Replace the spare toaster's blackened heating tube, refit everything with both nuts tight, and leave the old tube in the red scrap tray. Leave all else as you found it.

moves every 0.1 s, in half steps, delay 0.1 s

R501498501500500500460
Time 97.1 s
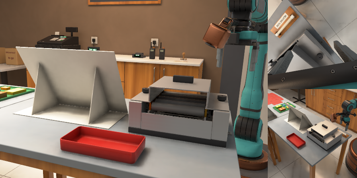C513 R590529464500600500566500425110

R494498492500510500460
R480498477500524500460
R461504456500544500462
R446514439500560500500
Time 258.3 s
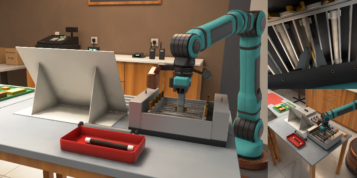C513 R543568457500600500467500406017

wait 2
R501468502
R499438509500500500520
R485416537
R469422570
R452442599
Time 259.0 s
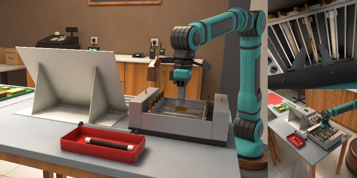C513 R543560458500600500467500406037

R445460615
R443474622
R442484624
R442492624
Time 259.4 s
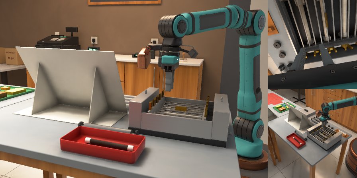C513 R533552477500600500467500406037

R442496624
R442500624
R443502623
R443506623
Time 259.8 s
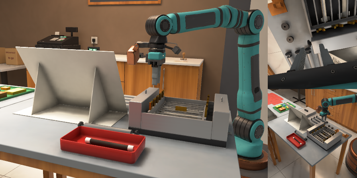C513 R523551499501600500467500406037

R443510622
R443518622
R444528619
R448546611
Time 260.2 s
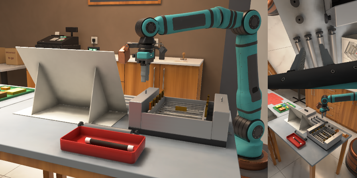C513 R512553521501600500467500406037

R454564599
R470574566
R485574535
R497548510
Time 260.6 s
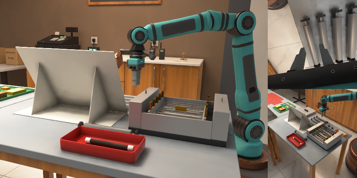C513 R504563539501600500467500406037

hold
R502502499
hold
hold
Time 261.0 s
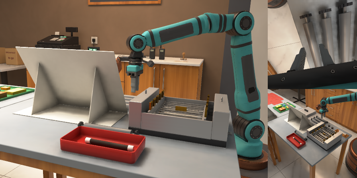C513 R503569540500600500467500406037

hold
hold
R504496499
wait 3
R504514499
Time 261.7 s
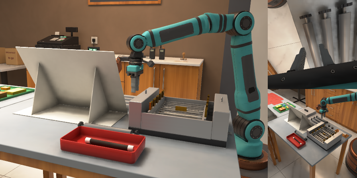C513 R503569540500600500467500406037

R504532499500498500500
R504546499
R503546501
R503538501
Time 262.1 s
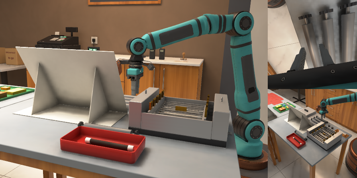C513 R503574540500600500468500405037

R503530501
R502516499
R502506499
hold
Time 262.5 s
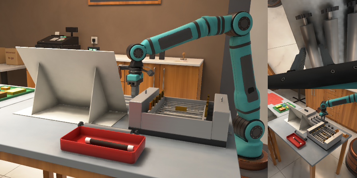C513 R503580540500600500468500405037

R502498499498500501463
hold
hold
hold
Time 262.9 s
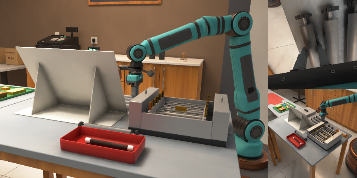C513 R503581540500600500468500405027

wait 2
R503476501
R502452499
R505418496
R513400487
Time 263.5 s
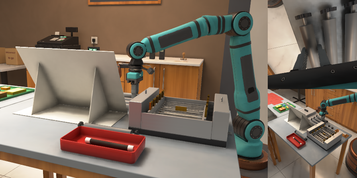C513 R503576540500600499468500405027

R530396469
R546404449
R562426428
R573444416
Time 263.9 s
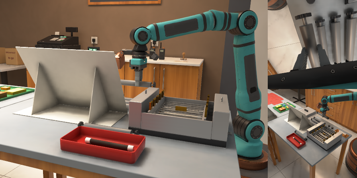C513 R508559534500600500468500405027

R579458410500500500500
R580464407
R580466407
R580466407
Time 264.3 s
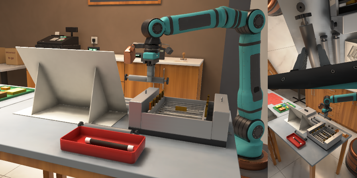C513 R520553520500600500468500405027

R580464407
R580464407
R580466407
R580466407
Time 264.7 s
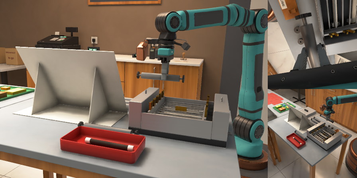C513 R535546501500600500468500405027

R580468407
R581476409
R573504416
R562536428
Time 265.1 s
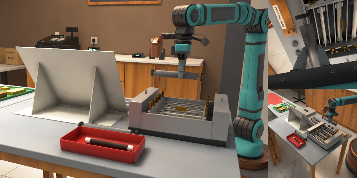C513 R549542485500600500468500405027

R541560452
R520562478
R507542496
R501518502
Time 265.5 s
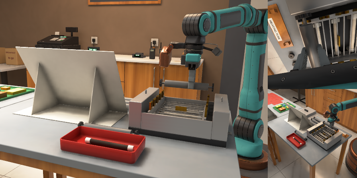C513 R556551477500600500468500405027

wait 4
R501498502
hold
R499498503
hold
hold
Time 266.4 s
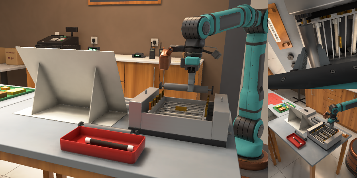C513 R556553477500600500468500405027

hold
R503512501
R503526501
R503538501
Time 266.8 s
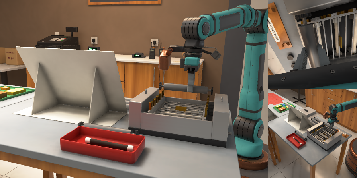C513 R556554477500600500468500405027

R502536499
R503528501
R503516501
R501506502
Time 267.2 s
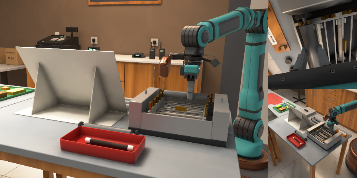C513 R556560477500600500468500405027

hold
hold
hold
R503498501500500500510
hold
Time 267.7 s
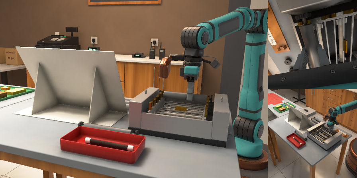C513 R556561477500600500468500405027

hold
R501498502
hold
hold
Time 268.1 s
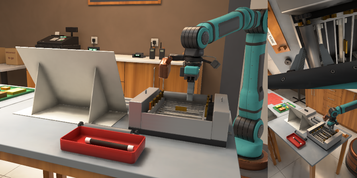C513 R556561477500600500468500405037

R501470502
R498442505
R475422525
R448426547
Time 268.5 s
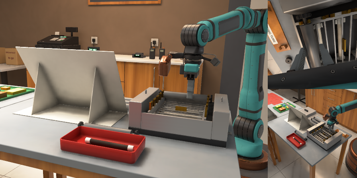C513 R556558477500600500468500405037

R423450571
R409474582
R406494589
R404502590501502502500
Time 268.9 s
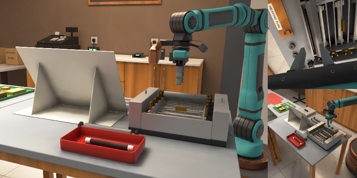C513 R544548487501600499468500405037

R404510590
R404514590
R404520588
R404522589
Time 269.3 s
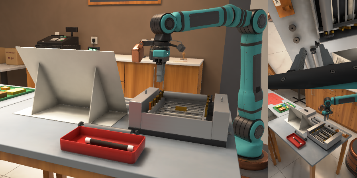C513 R527549503500600499467499406037

R405530586
R409536585
R415552578
R425566571
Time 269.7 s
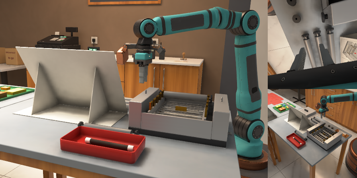C513 R510554518500600499467499406037

R449574547
R474570524
R496546506
hold
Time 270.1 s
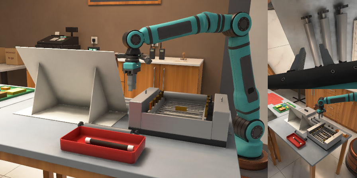C513 R499567528501600499467500406037

hold
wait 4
R504498499
hold
hold
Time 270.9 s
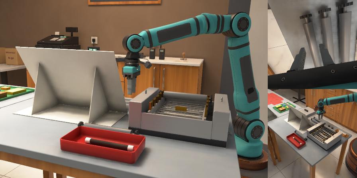C513 R499569528500600500467500406037

hold
R502514499
R502530499
R502544499
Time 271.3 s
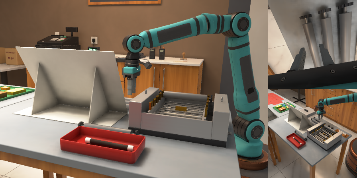C513 R499571528500600500467500406037

R502544499
R502538499
R504530501
R503516501
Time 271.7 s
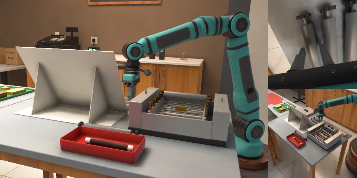C513 R499579528500600500467500406037

hold
R502498499
R502496499500500500463
hold
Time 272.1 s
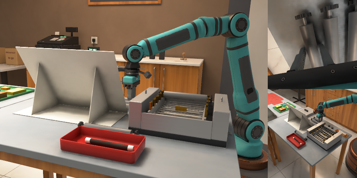C513 R499581528500600500467500406036

hold
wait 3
R504476499
R504452499
R507418495
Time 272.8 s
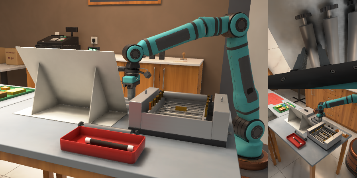C513 R499581528500600500467500406027

R512396487
R529390469
R546398450
R561412432
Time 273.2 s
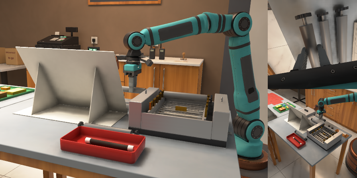C513 R501564526500600500467500406027

R568424423
R573436417
R576444414
R581452410
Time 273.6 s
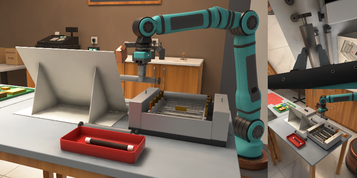C513 R512551513500600500467500406027

R582456407
R582460407
R582466407
R583470405
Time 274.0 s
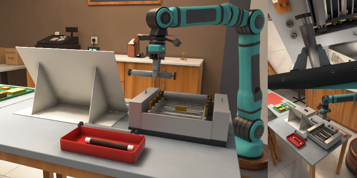C513 R526543497500600500467500406027

R585476404
R583486405
R582502407
R574528416
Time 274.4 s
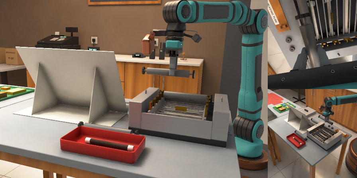C513 R540539480500600500467500406027

R562554429
R539570454
R520568478
R507546495
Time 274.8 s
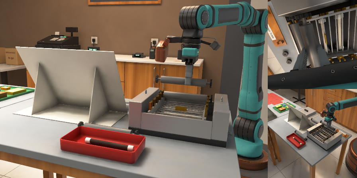C513 R552546467500600500467500406027

hold
hold
hold
hold
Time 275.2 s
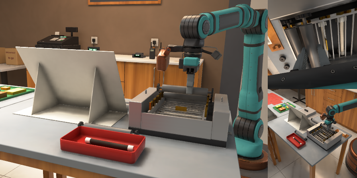C513 R552553466500600500467500406027

hold
hold
R499498503
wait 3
R501512502
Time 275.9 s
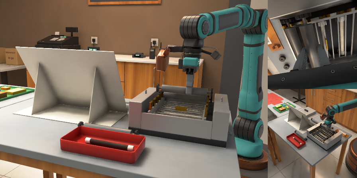C513 R552553466500600500467500406027

R501526502500498500500
R501538502
R503536501
R503526501
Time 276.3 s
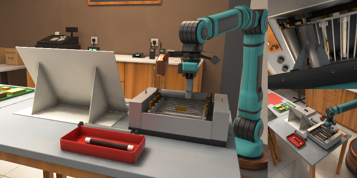C513 R552557466500600500468500405027

R503516501
R501508502
R501500502
hold
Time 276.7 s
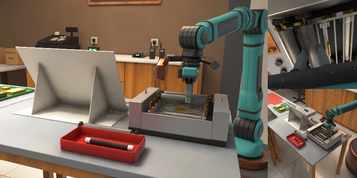C513 R552561466500600500468500405027

hold
R503498501500500500510
hold
hold
hold
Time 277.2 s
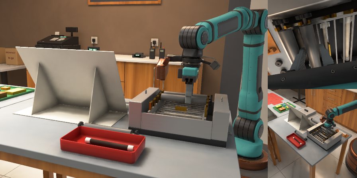C513 R552561466500600500468500405037

hold
hold
R501470502
R496442506
R474420524
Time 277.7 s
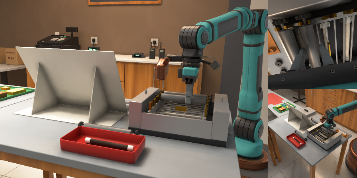C513 R552561466500600500468500405037

R448426547
R423450571
R409474582
R405494587
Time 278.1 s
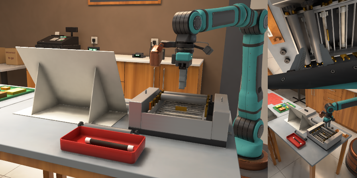C513 R545548473500600500468500405037

R403504588
R404510589
R403514588
R405518587
